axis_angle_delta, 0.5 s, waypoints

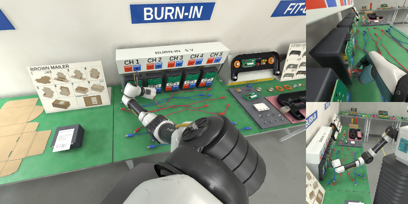R 477 -543 48, 37 -51 -77, -81 -59 0, 0, tips 10 38 122, 16 58 126, 7 45 63, -10 43 56, -22 42 51. Base. Head -49 49. Camera 51 -60 688, 42 -50 -76, -75 -66 2

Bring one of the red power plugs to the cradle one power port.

position: 0.6 -0.5 -0.1; rotation: -0.10 -0.82 0.56 0.6; thumb: 0.7 2.1 -0.9; index: 0.6 -2.8 -1.3; middle: 0.0 0.0 0.0; ring: 0.0 0.0 0.1; little: 0.0 0.0 0.1
base: 0.0 0.0 0.0
